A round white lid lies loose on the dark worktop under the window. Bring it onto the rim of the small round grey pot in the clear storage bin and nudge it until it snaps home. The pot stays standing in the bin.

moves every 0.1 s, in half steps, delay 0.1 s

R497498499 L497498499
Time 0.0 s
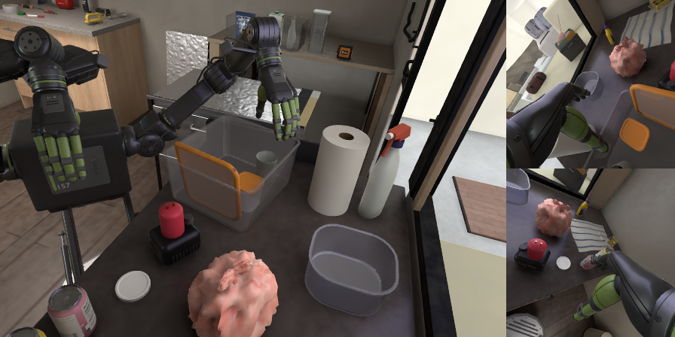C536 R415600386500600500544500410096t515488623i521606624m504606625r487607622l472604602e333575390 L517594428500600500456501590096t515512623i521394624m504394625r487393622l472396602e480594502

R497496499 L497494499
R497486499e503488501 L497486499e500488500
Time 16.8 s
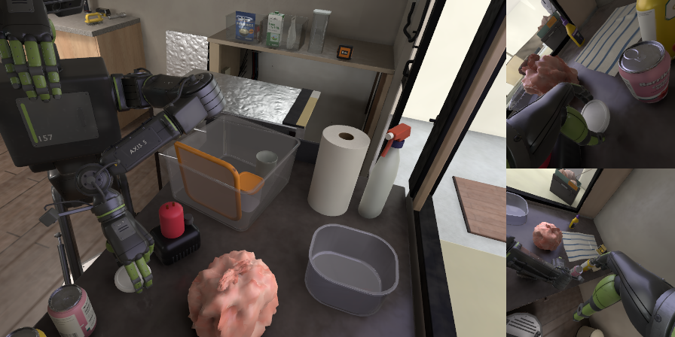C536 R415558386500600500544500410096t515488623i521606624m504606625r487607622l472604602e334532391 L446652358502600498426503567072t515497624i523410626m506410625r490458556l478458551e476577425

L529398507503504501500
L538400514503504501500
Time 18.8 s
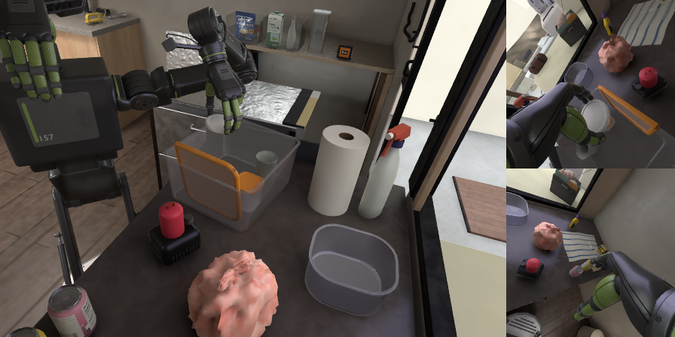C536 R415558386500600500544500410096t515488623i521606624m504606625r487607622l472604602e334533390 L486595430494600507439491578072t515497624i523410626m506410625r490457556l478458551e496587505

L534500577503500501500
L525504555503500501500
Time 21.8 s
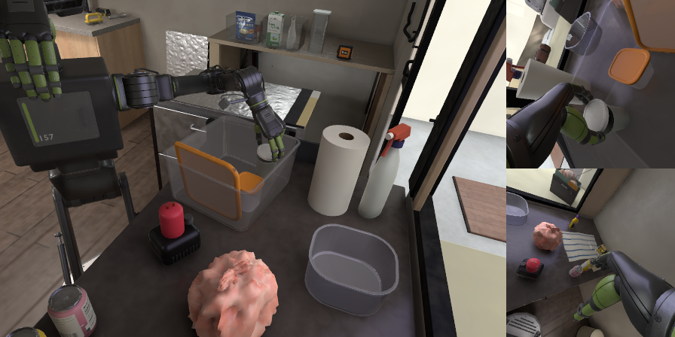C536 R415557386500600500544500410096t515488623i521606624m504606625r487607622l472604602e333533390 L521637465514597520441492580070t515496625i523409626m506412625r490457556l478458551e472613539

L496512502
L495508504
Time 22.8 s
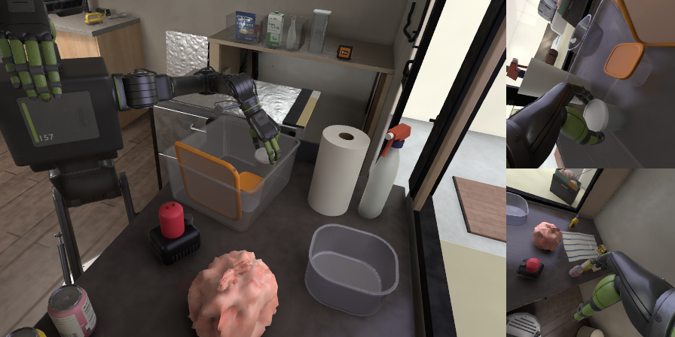C536 R415557386500600500544500410096t515488623i521606624m504606625r487607622l472604602e334533390 L520642467522597513441503581070t514495625i523409626m506412625r490457556l478458551e464616544

L496502502491500495500t500498500i500501500m500502500
Lt500501500i500499500m500499500
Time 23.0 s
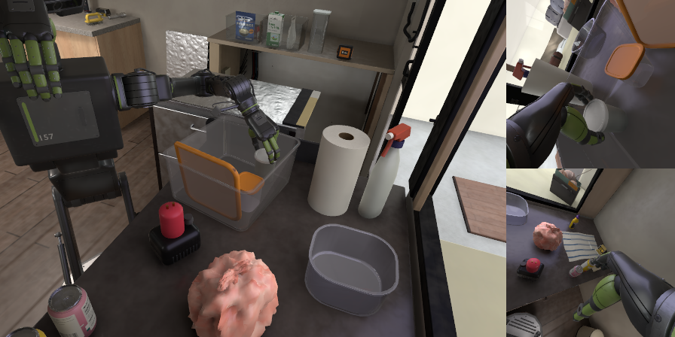C536 R415557386500600500544500410096t515488623i521606624m504606625r487607622l472604602e334533390 L519642467525597508441508580070t514496625i524409626m506413625r490457556l478458551e461619546

Lt500503500i500496500m500496500
Lt500504500i500496500m500495500
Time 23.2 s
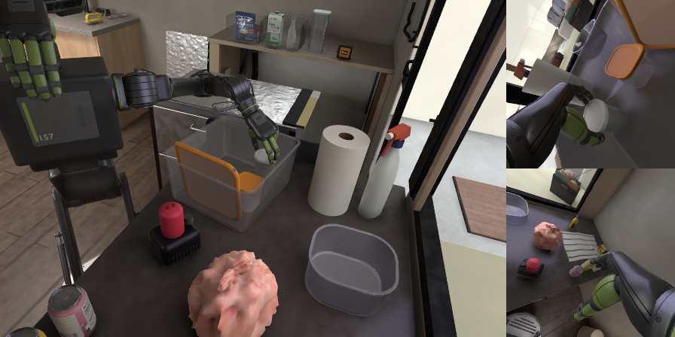C536 R415557386500600500544500410096t515488623i521606624m504606625r487607622l472604602e334533390 L519642467525597508441509580071t514497625i524408626m506412625r490457556l478458551e460620546

hold
Li500499500m500495500r500500503l501502503
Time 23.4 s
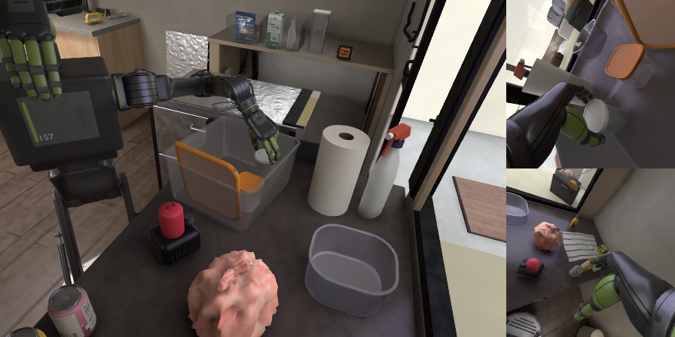C536 R415558386500600500544500410096t515488623i521606624m504606625r487607622l472604602e334533390 L519642467525597508441509580078t514500625i524405626m506408625r490457556l478458551e460620546

Lt501501500r500501504l500501503
Lt501501500r500502507l500502505
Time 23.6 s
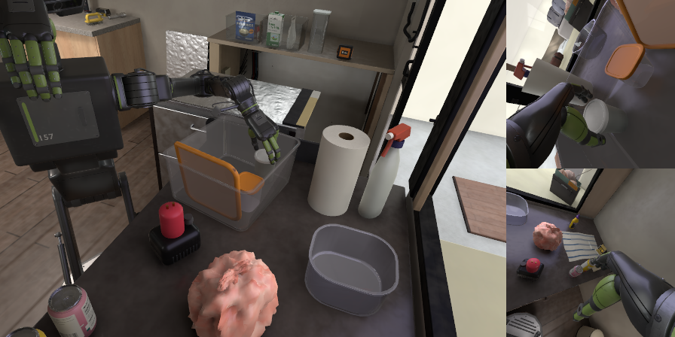C536 R415557386500600500544500410096t515488623i521606624m504606625r487607622l472604602e334533390 L519642467524597508441509580081t514501625i524405626m506406625r490457558l478459553e460620546

Lr500501504l500501503
Lt500501500r499499503
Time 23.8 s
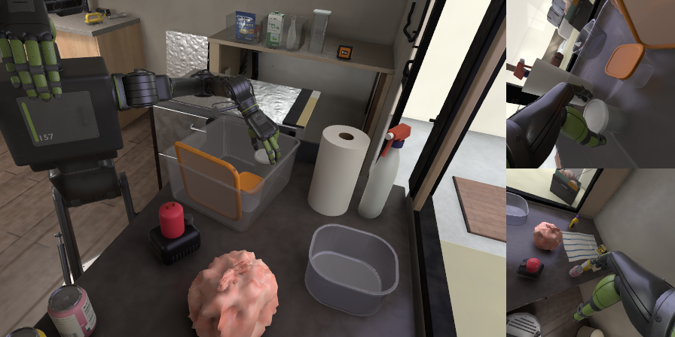C536 R415557386500600500544500410096t515488623i521606624m504606625r487607622l472604602e334533390 L519642467524597508441508580082t515501625i524405626m506405625r490459560l478460555e460620546

Lr500500502l501500502
Lr500500502
L499496498
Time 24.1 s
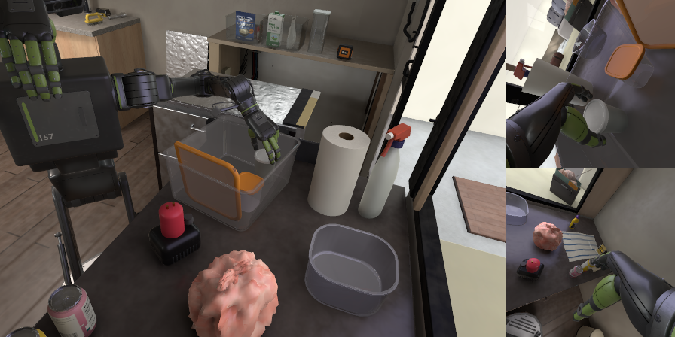C536 R415557386500600500544500410096t515488623i521606624m504606625r487607622l472604602e334533390 L519642467524597508441508580083t515502625i524405626m506404625r490459564l479460557e460620546

L502490499496500512500r500501501l500500502
L506484498492498527500r500501501
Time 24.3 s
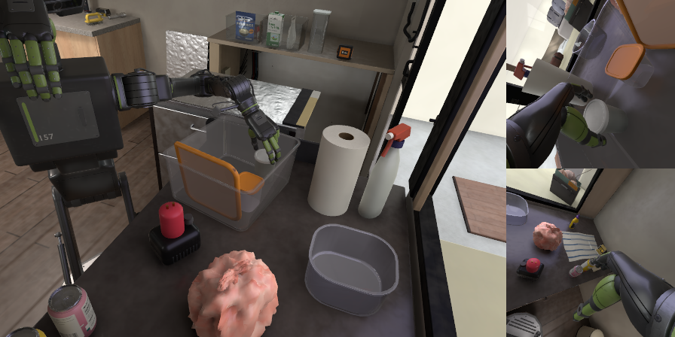C536 R415557386500600500544500410096t515488623i521606624m504606625r487607622l472604602e334533390 L520642467524597508441508580083t515502625i524405626m506404625r490459565l479460558e460620546

L511482495490498534500r500501501
L513484495492500532500
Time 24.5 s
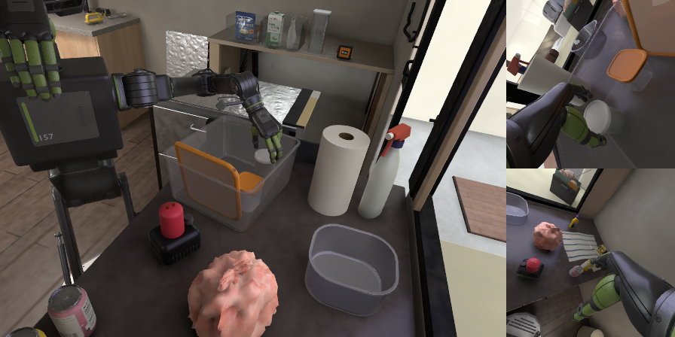C536 R415557386500600500544500410096t515488623i521606624m504606625r487607622l472604602e334533390 L520640467512599504440504580083t515502625i524405626m506404625r490460565l479460559e462618545

L508488494495500519500
hold
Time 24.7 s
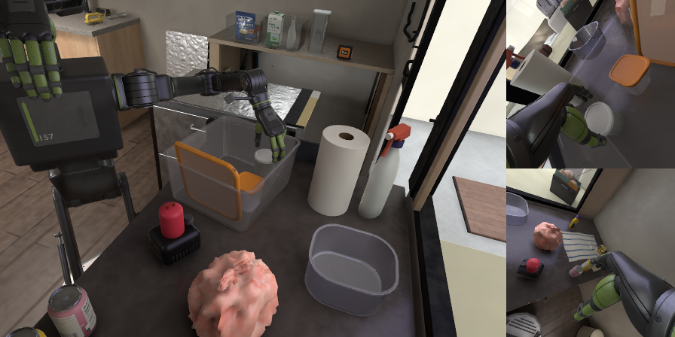C536 R415558386500600500544500410096t515488623i521606624m504606625r487607622l472604602e334533390 L521639466501600501440500580083t515502625i524405626m506404625r490460566l479460560e466617543

hold
Lt500495500i500504500m500506500
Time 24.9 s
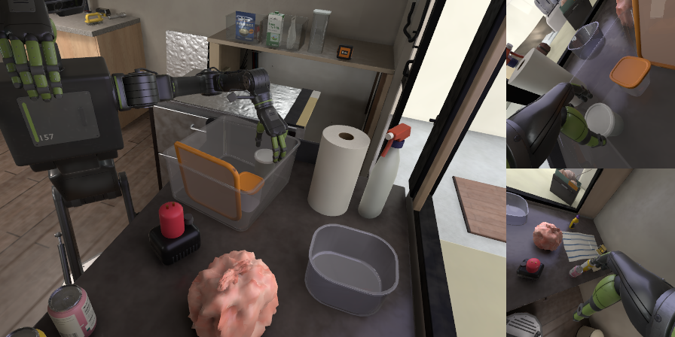C536 R415558386500600500544500410096t515488623i521606624m504606625r487607622l472604602e333533390 L521639466500600501439499580083t515502625i524405626m506404625r490460566l479460560e467616542

Lt500489500i500510500m500512500
L498498501t500489500i500510500m500512500
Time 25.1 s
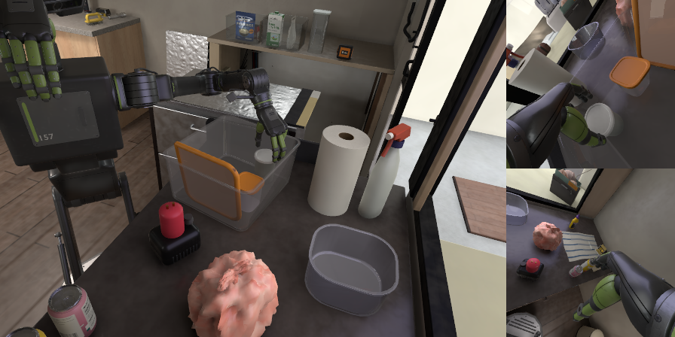C536 R415557386500600500544500410096t515488623i521606624m504606625r487607622l472604602e333533390 L521639466500600501439499579077t515499625i524407626m506408625r490460566l479460560e467616542

Lt500490500i500510500m500512500
Lt500490500i500510500m500505500
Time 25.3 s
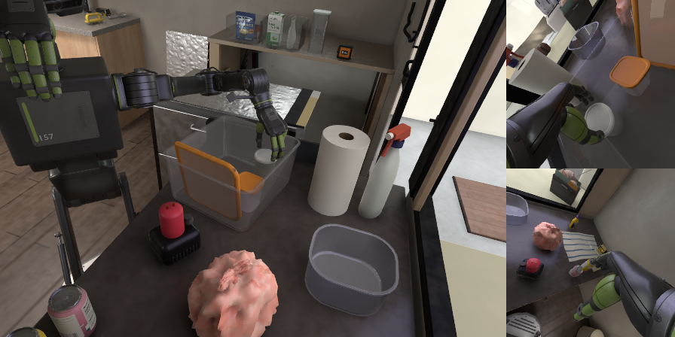C536 R415557386500600500544500410096t515488623i521606624m504606625r487607622l472604602e333533390 L521639466500600501439499579061t515492625i524415626m506416625r490460566l479460560e467616542

Lt500492500i500504500m500505500
Lt500498500i500505500m500504500
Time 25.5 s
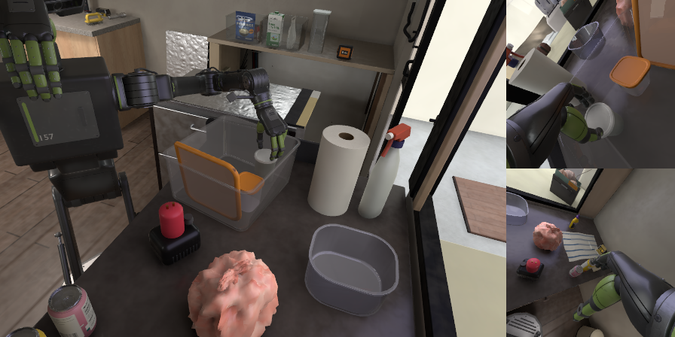C536 R415558386500600500544500410096t515488623i521606624m504606625r487607622l472604602e334533390 L521639466500600501439499579050t515486625i524421626m506420625r490460566l479460560e467616542

Lt500498500
Lt501490499i500508499m500505499r500500499l500500499
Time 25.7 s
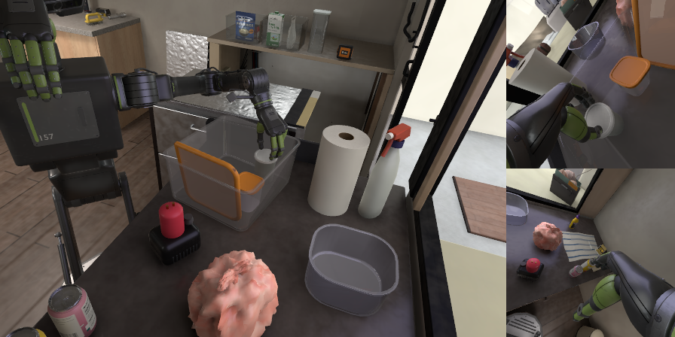C536 R415557386500600500544500410096t515488623i521606624m504606625r487607622l472604602e333533390 L521639466500600501439499579047t515484625i524422626m506423625r490460566l479460560e467616543

Lt500498500i500501500m500501500r500500501l500501500
Li500499500m500499500r500500501
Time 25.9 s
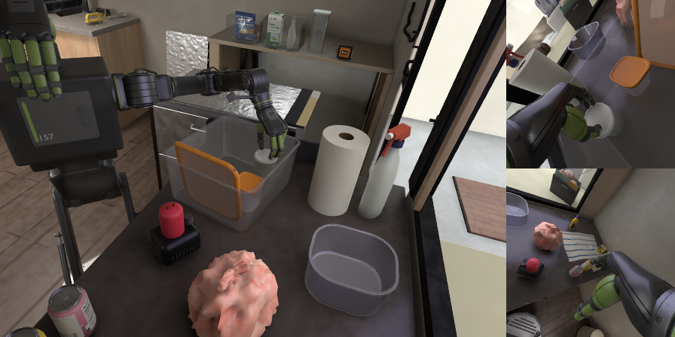C536 R415557386500600500544500410096t515488623i521606624m504606625r487607622l472604602e333533390 L521639466500600501439499579038t515479624i524427625m506426625r490460565l478460559e467616543

L497502499
L497508499
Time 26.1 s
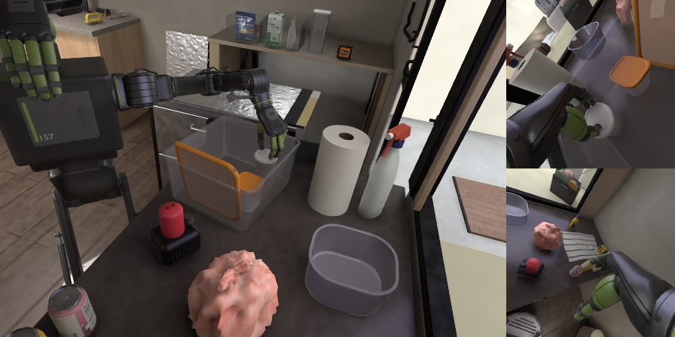C536 R415557386500600500544500410096t515488623i521606624m504606625r487607622l472604602e333533390 L521639466500600501439499579042t515481625i524425626m506425625r490460566l478461560e467616543

L497510499e497512499
L497510499e497510499
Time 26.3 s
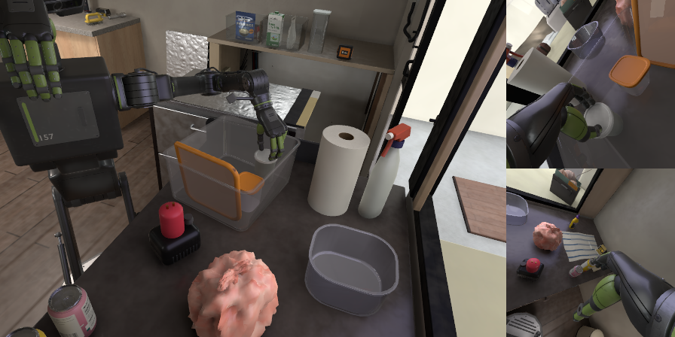C536 R415557386500600500544500410096t515488623i521606624m504606625r487607622l472604602e333533390 L521640466500600501439500579043t515482625i524424626m506424625r490460566l478461560e467616543

L498510501
L498514501
